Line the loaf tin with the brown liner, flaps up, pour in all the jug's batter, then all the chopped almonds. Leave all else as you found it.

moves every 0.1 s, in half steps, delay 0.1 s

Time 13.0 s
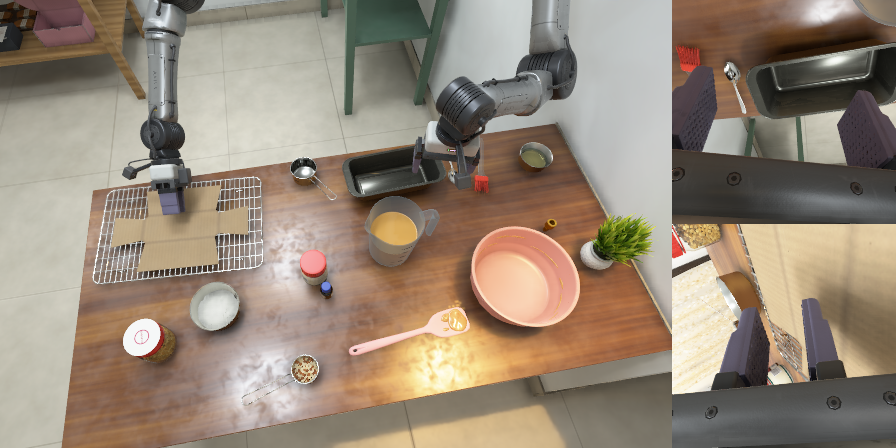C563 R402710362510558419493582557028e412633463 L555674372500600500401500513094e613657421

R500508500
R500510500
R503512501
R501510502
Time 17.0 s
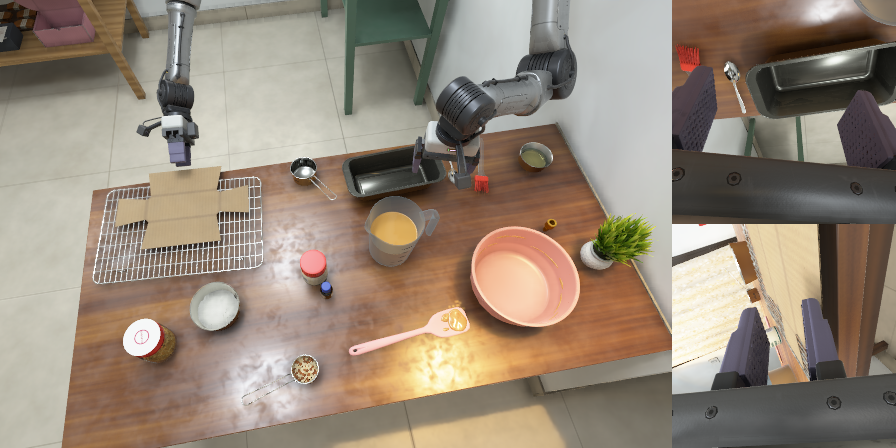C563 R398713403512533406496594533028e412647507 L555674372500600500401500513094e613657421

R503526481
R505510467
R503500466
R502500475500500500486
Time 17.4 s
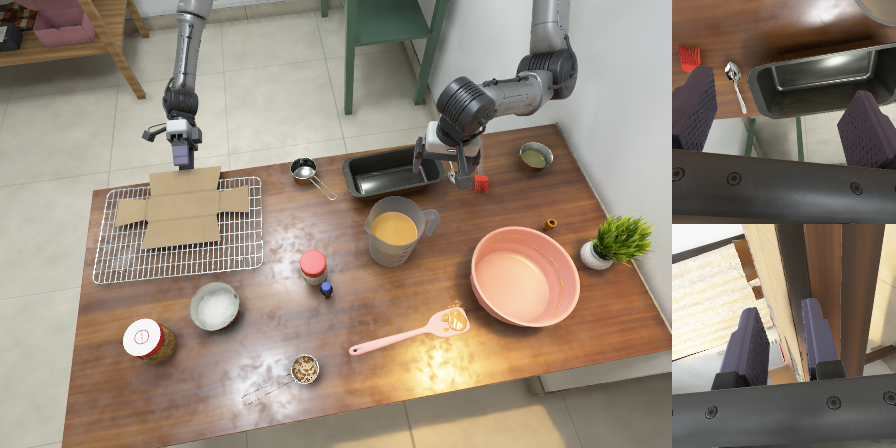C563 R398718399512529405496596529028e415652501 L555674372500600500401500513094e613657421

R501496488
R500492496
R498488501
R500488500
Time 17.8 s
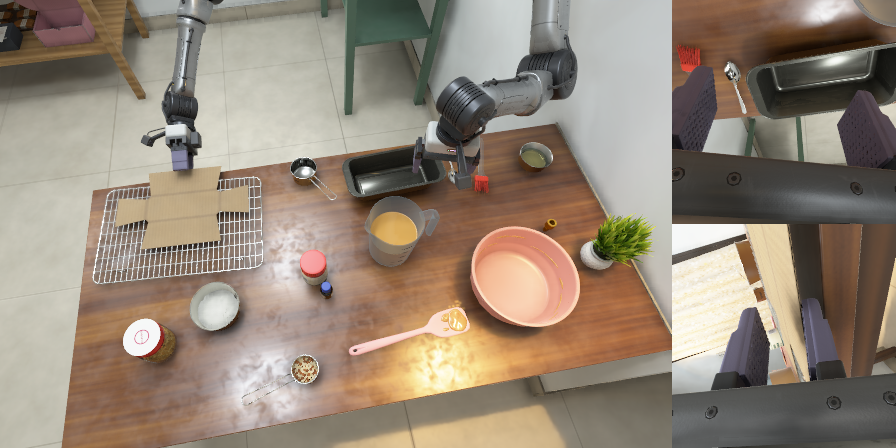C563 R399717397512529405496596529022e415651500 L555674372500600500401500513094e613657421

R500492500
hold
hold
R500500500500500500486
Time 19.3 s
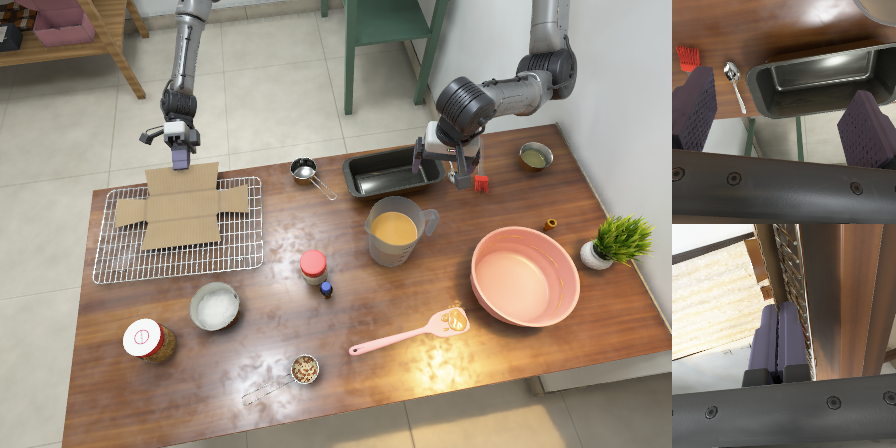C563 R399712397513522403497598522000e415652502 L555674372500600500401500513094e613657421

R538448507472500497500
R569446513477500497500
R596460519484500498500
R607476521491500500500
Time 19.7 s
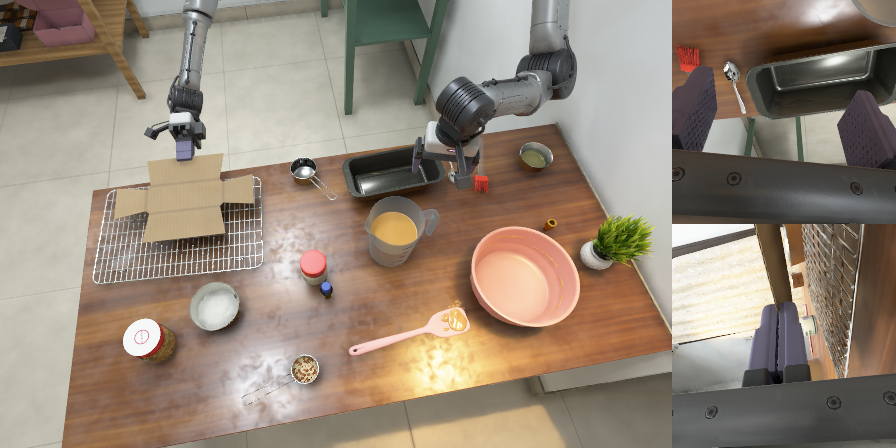C563 R408703399513507401499600507000e419655512 L555674372500600500401500513094e613657421

R614490522
R614496522497500499500
R614500522
R614502520
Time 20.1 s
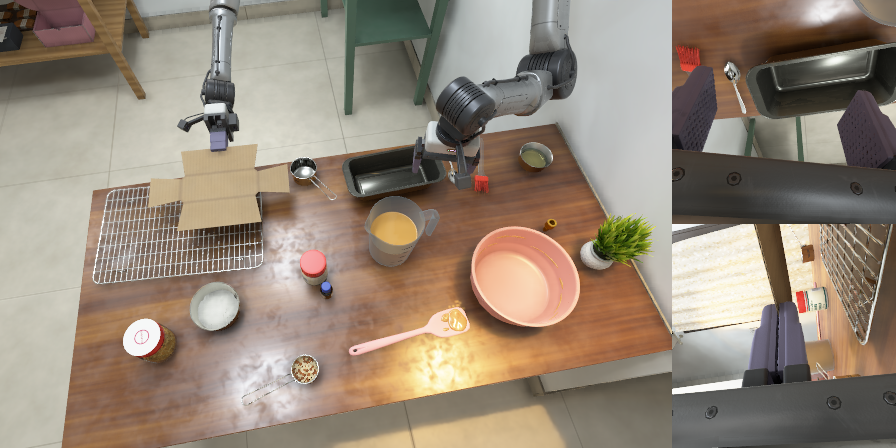C563 R432701403512504401499600504000e432664523 L555674372500600500401500513094e613657421

R615504519500498500500
R615504519
R615504519
R614504520499498498500
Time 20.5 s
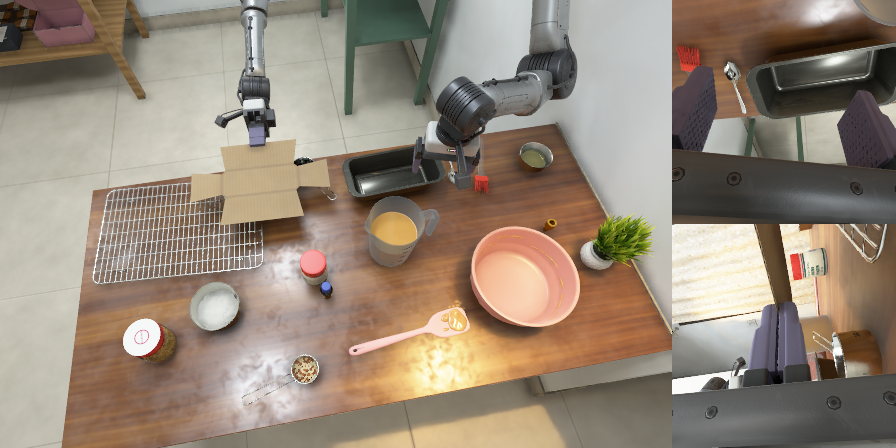C563 R456701407513504401499600504000e448671530 L555674372500600500401500513094e613657421

R615504519500496500500
R615502517500496500500
R615502517500496500500
R615500517499496498500
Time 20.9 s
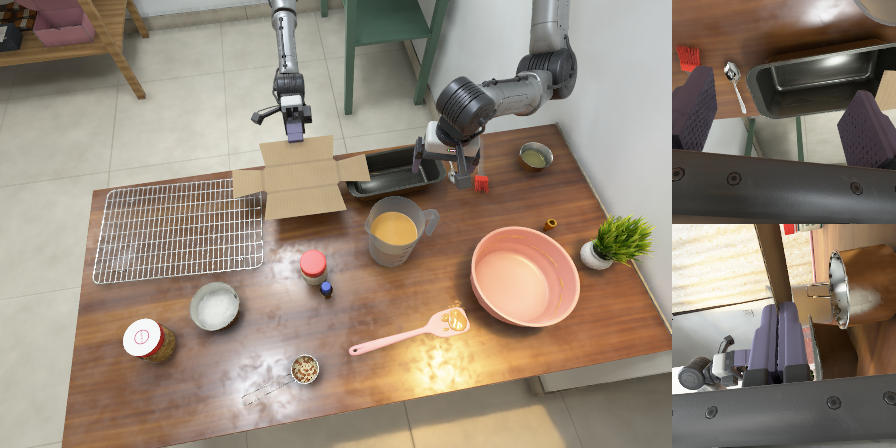C563 R479702411515504401500600504000e466676535 L555674372500600500401500513094e613657421

R616500517500494500500
R616500517500494500500
R615496517500494500500e568504510
R614494516500494500500e566500506
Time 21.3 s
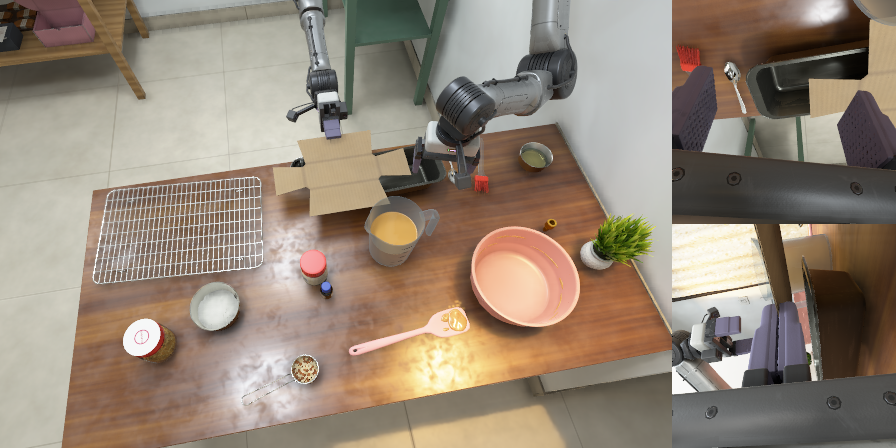C563 R504702415518504402499600504000e482677537 L555674372500600500401500513094e613657421

R606494512500494500500e565498504
R596494510500494500500e562496501
R570496506e544498500
R544500505500496500500e528498499
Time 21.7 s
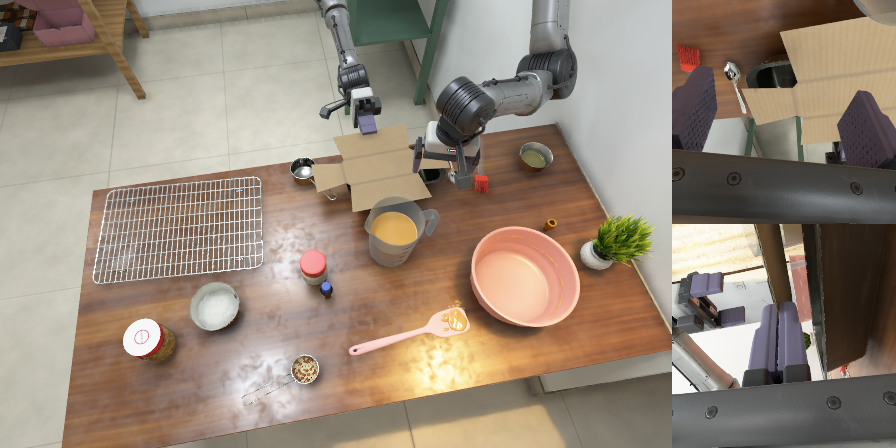C563 R526701417522504403499600504000e494677538 L555674372500600500401500513094e613657421

R519502503e513500499
Re502500499
hold
hold
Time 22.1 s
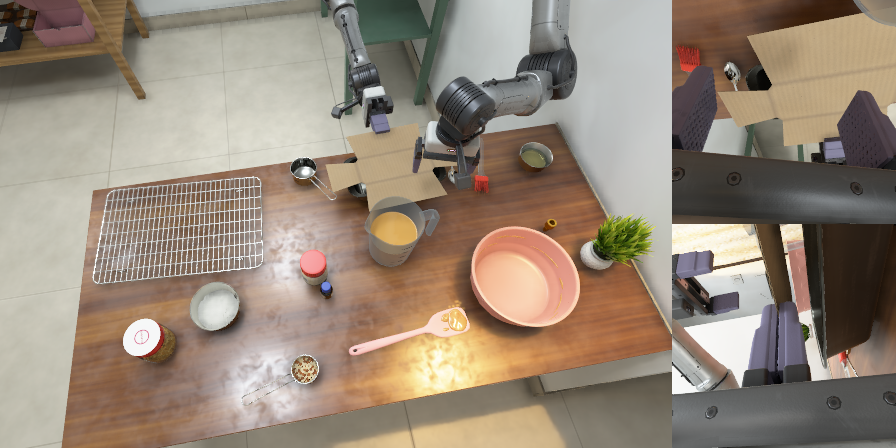C563 R529701418523504403499600504000e496676538 L555674372500600500401500513094e613657421

R502508504
R502518510
R503526512500502500500
R501530508
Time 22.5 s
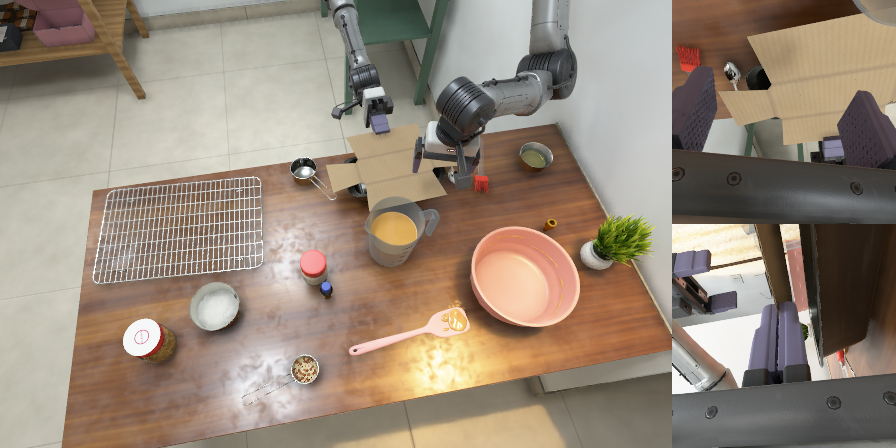C563 R529703419523504403499600504000e496676538 L555674372500600500401500513094e613657421

R502524504
R500516500500500500520
hold
R500502500
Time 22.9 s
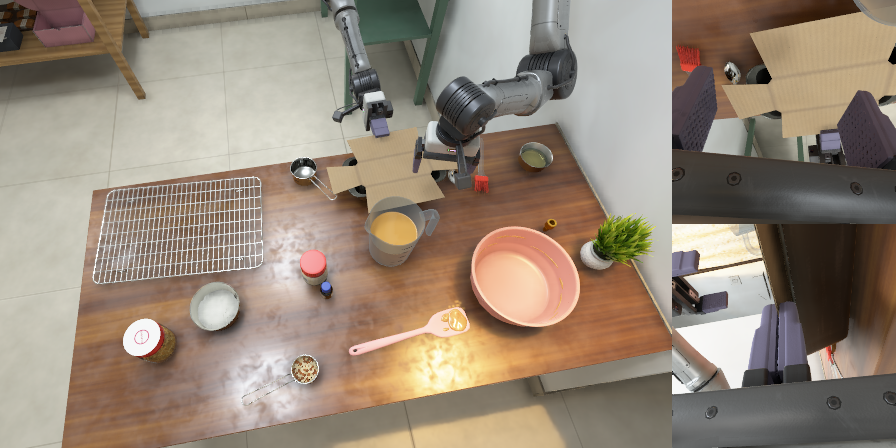C563 R529708420522504403499600504000e497676538 L555674372500600500401500513094e613657421

hold
hold
hold
hold
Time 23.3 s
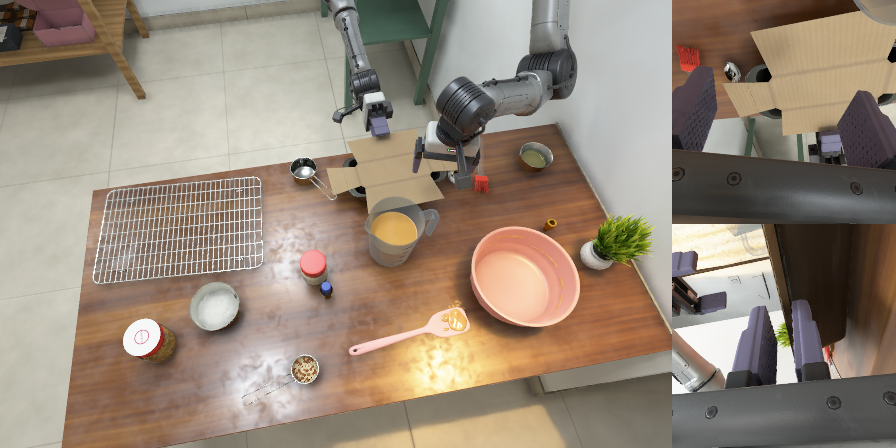C563 R529708420522504403499600504020e497676538 L555674372500600500401500513094e613657421

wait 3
L498502501500500500476
L492510508500494500500e504500500
R499500503 L483524516503488501500e509498500
R498500510 L469544533503480501500e510502502
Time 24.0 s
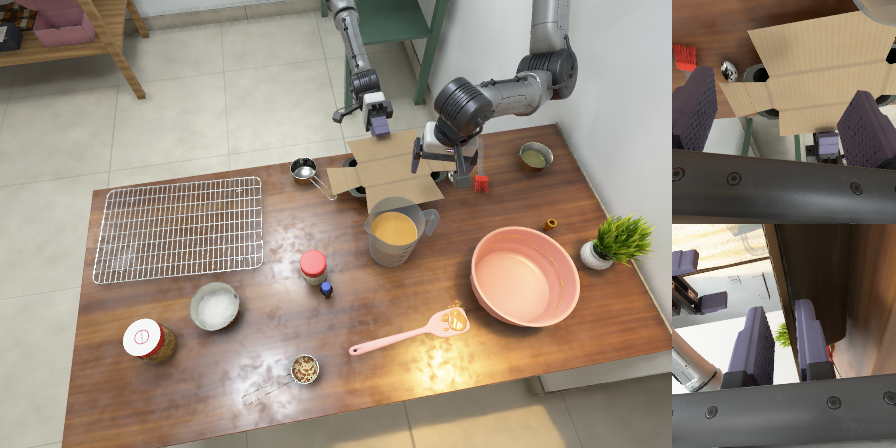C563 R529708420522504403499600504020e497676538 L553677374500600500400500509084e614657421

R494500522 L454562549503472503500e507504506
R489498544 L443574564503468501500e500510509
R486498563 L437574571501468502500e482524523
R484498568 L439572570500474500500
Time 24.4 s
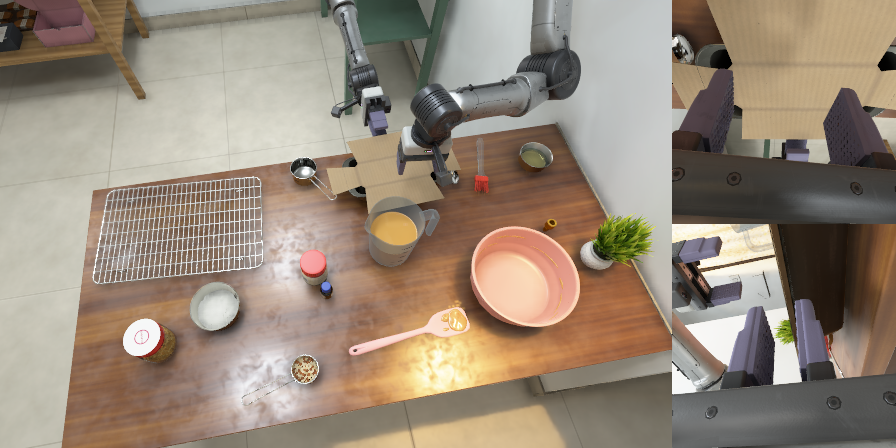C563 R527707429522504403499600504020e495674545 L541692387499600501401499485070e613660424

R485498566 L445566564497480499500
R487498549 L464552542497488497500
R492500532 L481536521497494499500
R498498514 L496518506
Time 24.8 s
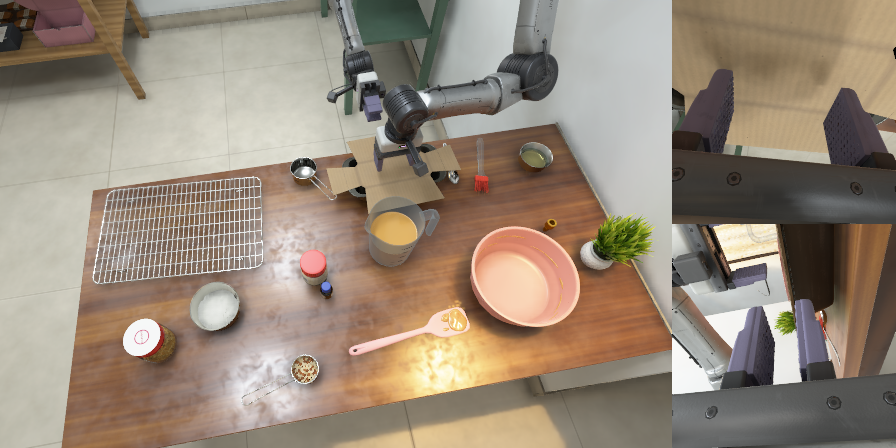C563 R525707439522504403499600504020e492669553 L534702395500600500403500477070e607666430

L500506500
hold
hold
L502514499
L504530498
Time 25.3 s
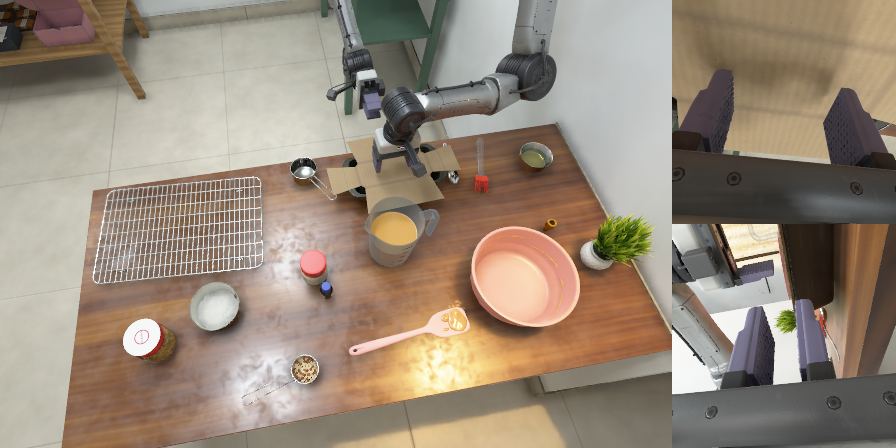C563 R525707439522504403499600504020e492668554 L534704395500600500403500477070e607666431

L504540500
L501540502
L499538503
L499536503
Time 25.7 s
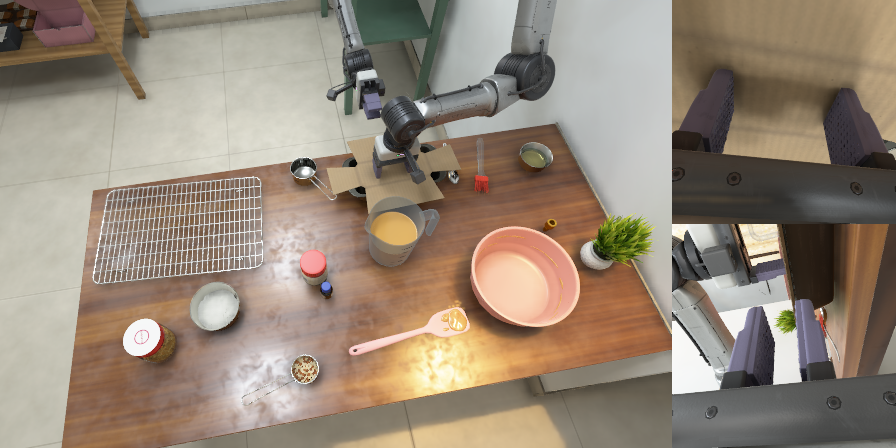C563 R525707439522504403499600504020e492668554 L534710395500600500403500477070e607667433

L500538504
L499538503
R500500500 L500536500
L499534498
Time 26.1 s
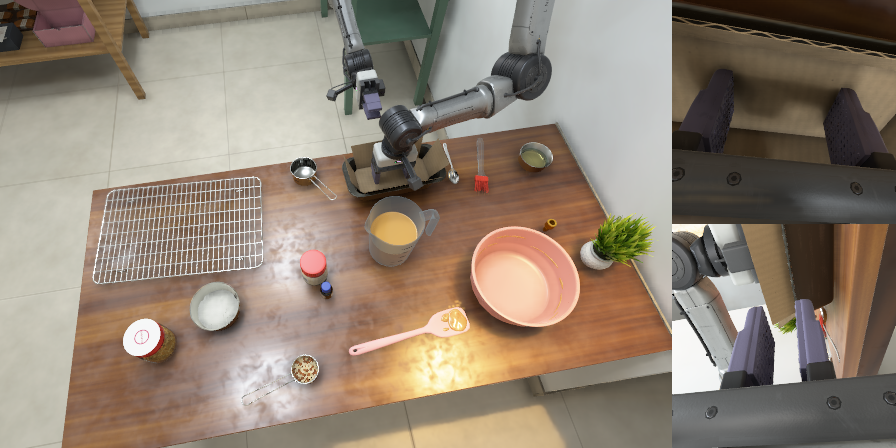C563 R525707439522504403499600504020e492668554 L534718395500600500403500477070e606669435

L499528498
L500520500
L500510500
hold
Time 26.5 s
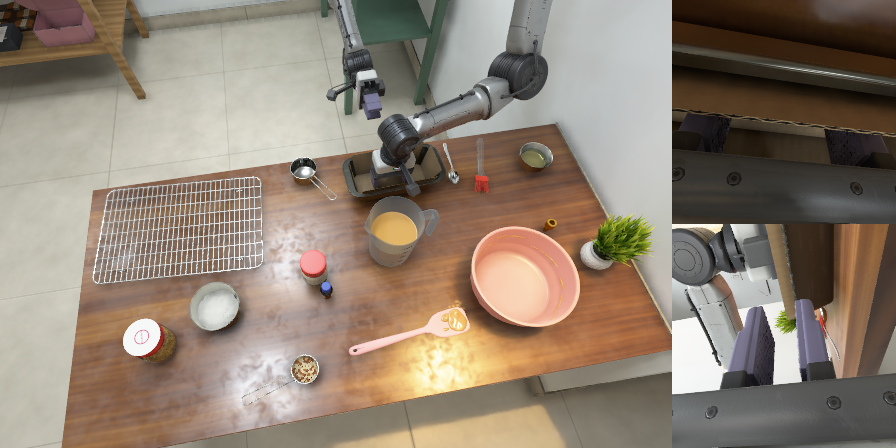C563 R525707439522504403499600504020e492668554 L534723395500600500403500477070e605669436

hold
L500488500e505494491
R500498500500500500516 L500468500
R502486495499498503500 L499436498
R505470487499498507500 L501414497
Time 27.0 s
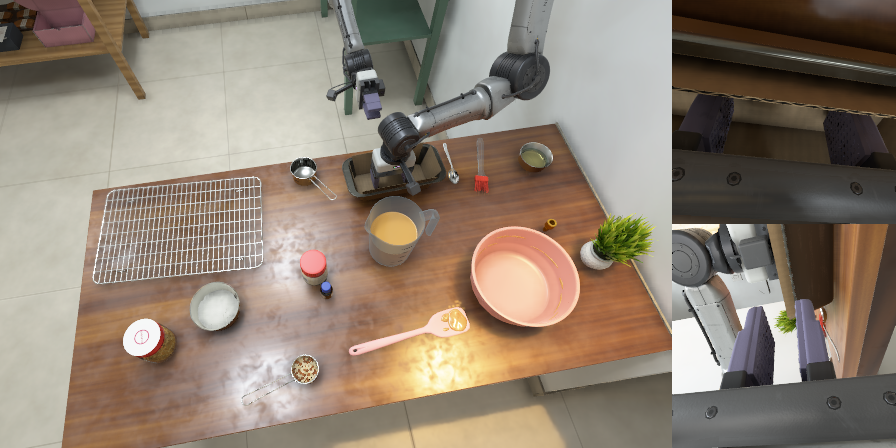C563 R525706439523504403499600504020e492668554 L534716395500600500403500477070e606668434

R512454467497494519500 L501402493499498503500
R522444440495490533500 L503400481496496511500
R528442415493486544500 L509410457492492526500
R534448404492486552500 L518422431487488541500e551488491
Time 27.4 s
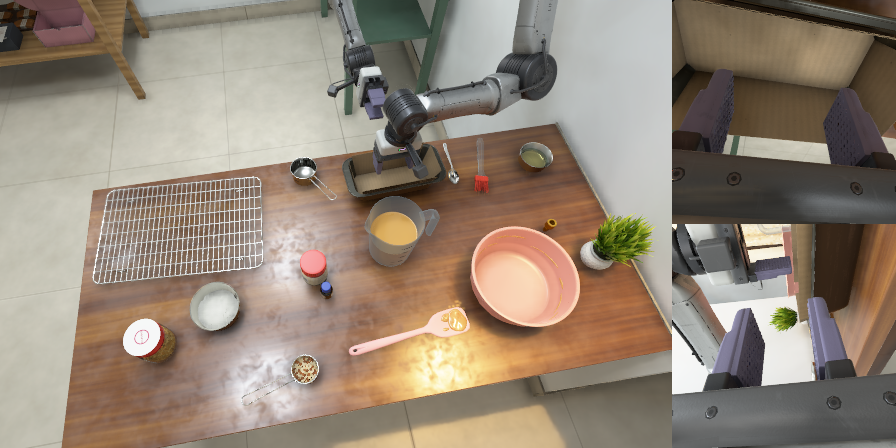C563 R528697430527506404482598501036e492672547 L534699393494600497403494475070e610665430

R535458401492486556500 L528432414485484550500e561490499
R536466403493484558500 L534434409485482555500
R531476408495484559500e482536390 L537434410491480554500
R529482411493486560500e486530388 L540432412496480554500
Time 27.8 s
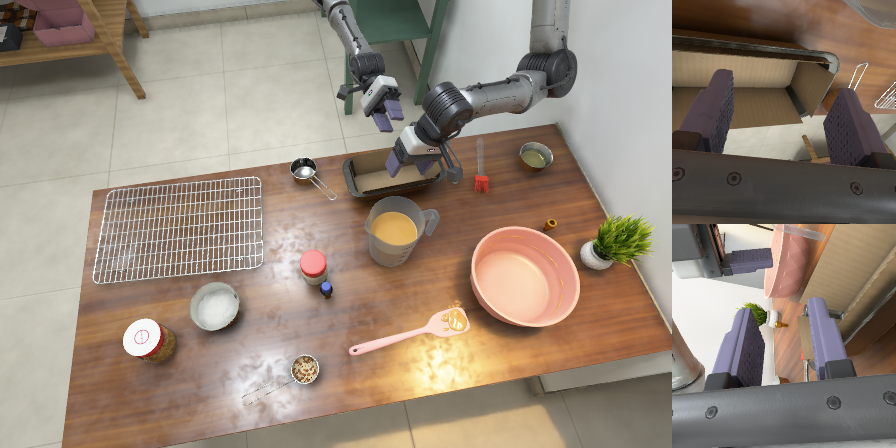C563 R536688408534514407440580491036e489681526 L541682373457589484418454466070e622664431

R532488414493488558500 L548426416502482549500
R531496416493488558500 L554424419507482545500
R529502417494488557500 L557420425513484540500
R527508418493490560500 L558418433518486536500
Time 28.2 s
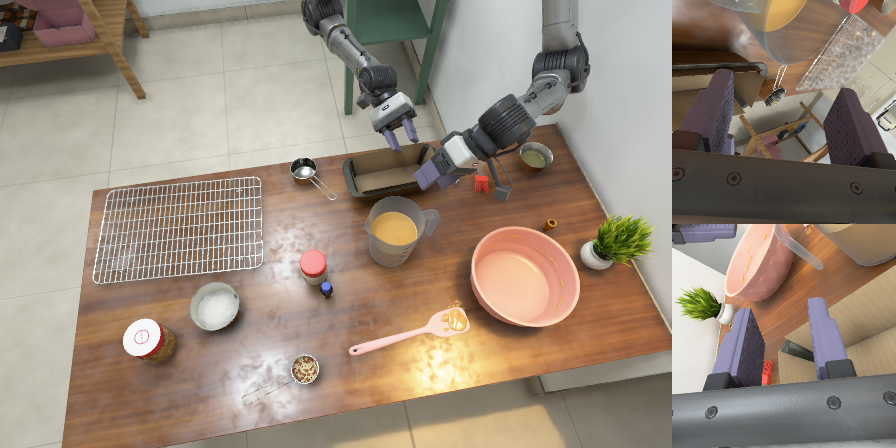C563 R542687392534523409417552482036e486684502 L551668358434573480440434455070e627661429

R529516422493490560500 L561414440524490531500
R530522424494490557500e513488405 L564412448530494524500
R526530430494494551500e521486419 L563412459534498518500
R525532437494496540500e527486433 L558420472535500511500
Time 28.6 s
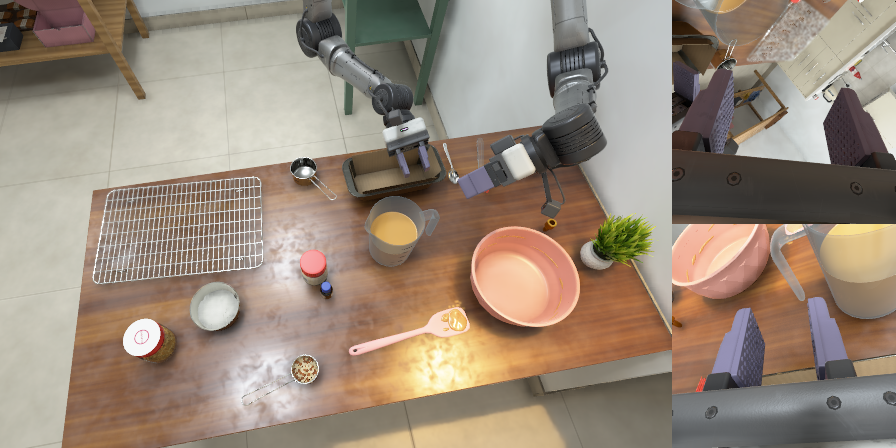C563 R548691374527532409404509474036e488682482 L565648345421560490458435437070e629652420

R518530453496496526500e524488450 L544442485528502505500
R512520467499498513500 L524466494518504501500
R504512483501500506500 L508486499
L503496501
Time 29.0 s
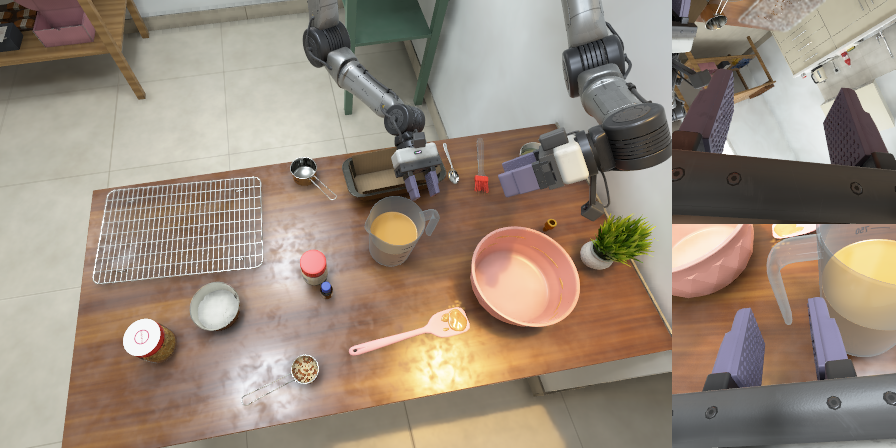C563 R551696366524534409404496473036e492680474 L571639343419559500458443429070e630645415

hold
hold
R505504491
R512510477
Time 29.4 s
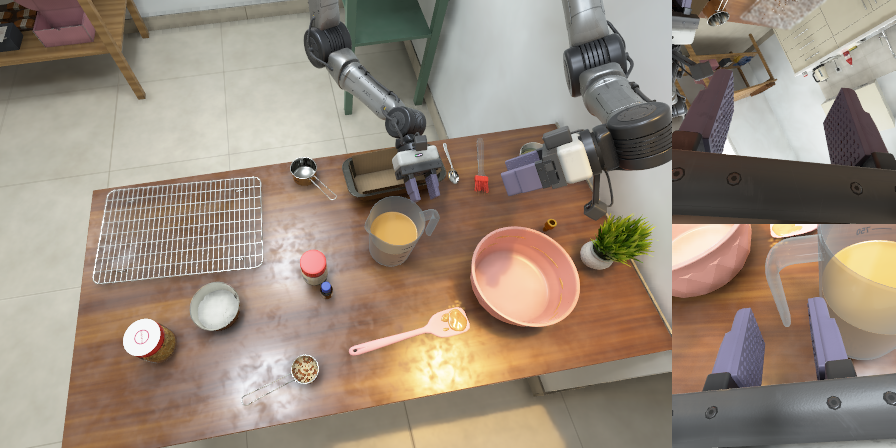C563 R551696366524534409404496473036e493680474 L571639343419559500458443429070e630645415

R519514463499498498500
R520516456
R516516456
R512514462
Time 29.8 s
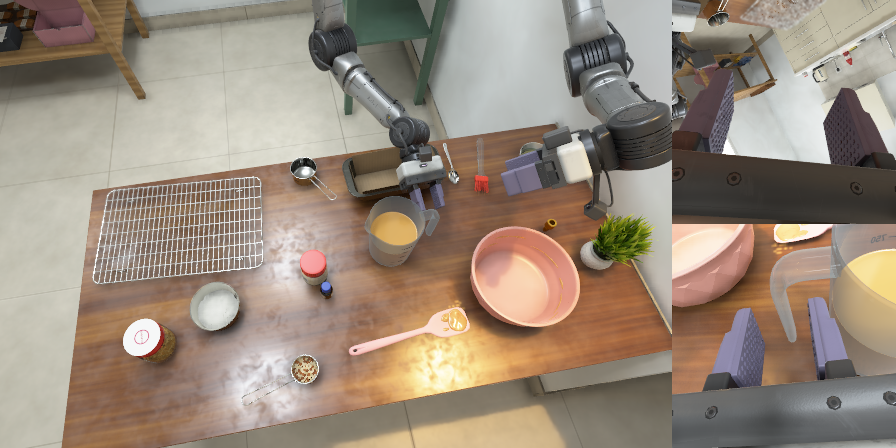C563 R554699358525534409404496472036e498677467 L571639343419559500458443429070e630645415

R508510473
R505506482
R503504492
hold
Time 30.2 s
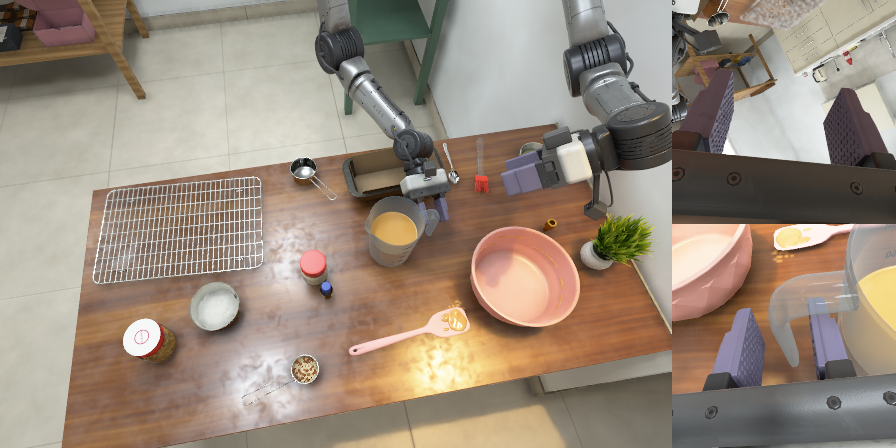C563 R556701353525534409404496472036e501675463 L571639343419559500458443429070e630645415

hold
R498500501500500500464
hold
R500500500
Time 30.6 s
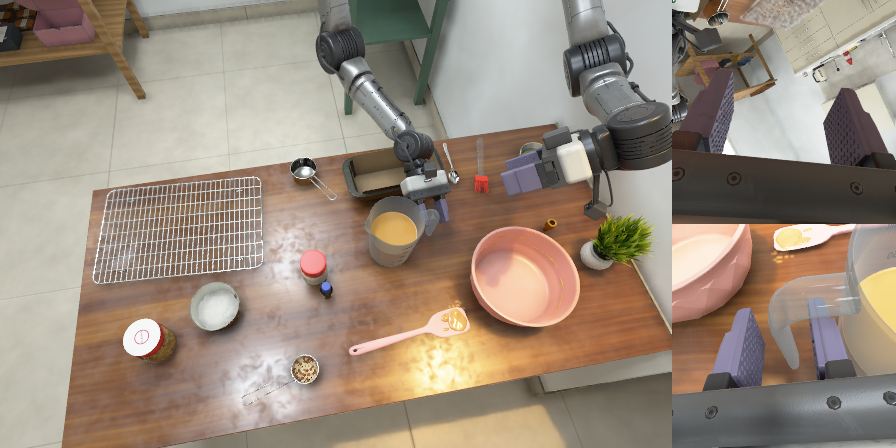C563 R556701353525534409404496472036e501675463 L571639343419559500458443429070e630645415

hold
hold
hold
hold
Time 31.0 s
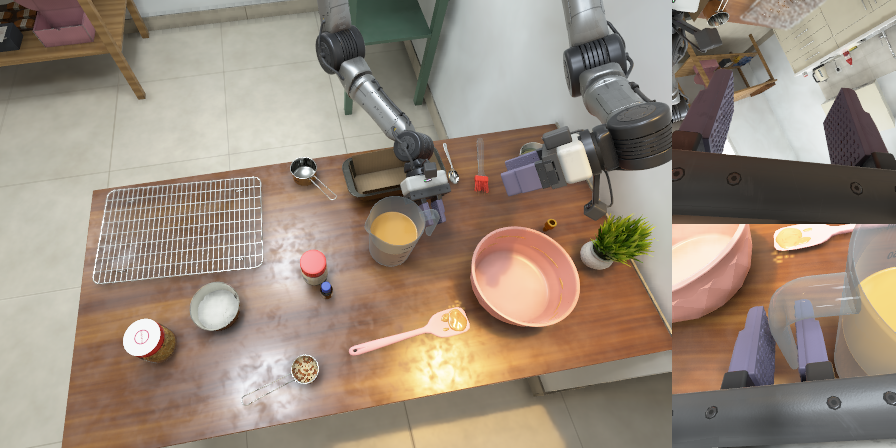C563 R556701353525534409404496472010e501675463 L571639343419559500458443429070e630645415

hold
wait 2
R500490500
R500476500
R502450505499500503500
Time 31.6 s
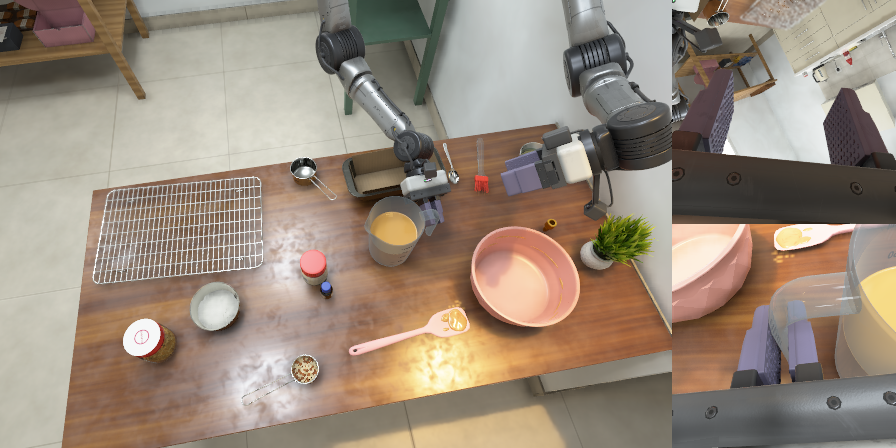C563 R556700353526534410404498472010e500675463 L571639343419559500458443429070e630645415

R507430510496498506500
R516420526496496506500e484506509
R523424542497494503500
R530436559496494502500
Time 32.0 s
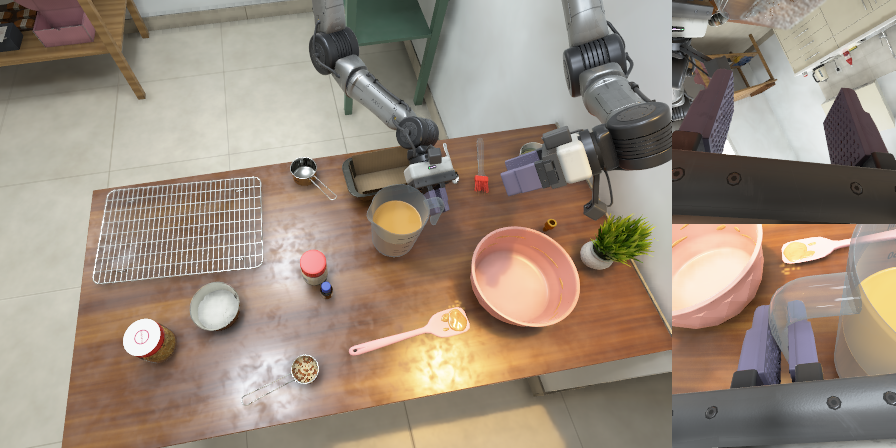C563 R558687357527535410404498471010e496676464 L571639343419559500458443429070e630645415

R534450568496494502500
R537458573498494501500
R537464575498494501500e513514549
R537468575499494498500
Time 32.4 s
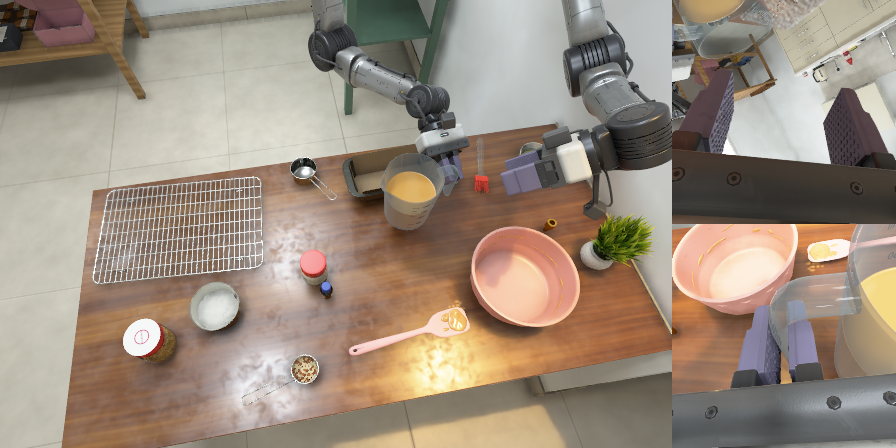C563 R565678372531535411406500467010e497679473 L571639343419559500458443429070e630645415

R539470579500496496500
R537470580499496494500
R536470578500496491500
R536470578501496488500e523508558
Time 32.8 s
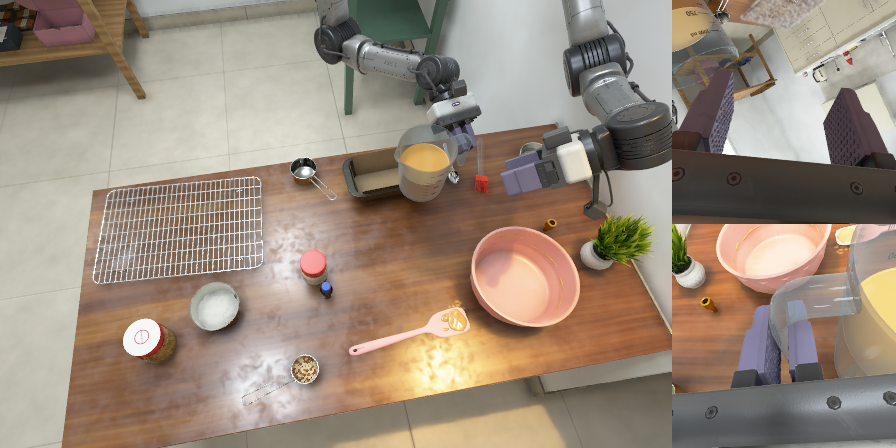C563 R573673388536534413407507464010e500682484 L571639343419559501458443429070e630645415

R538470577504496485500e527506562
R536472578506496480500e526502563
R534472572507496477500
R527476556507498477500
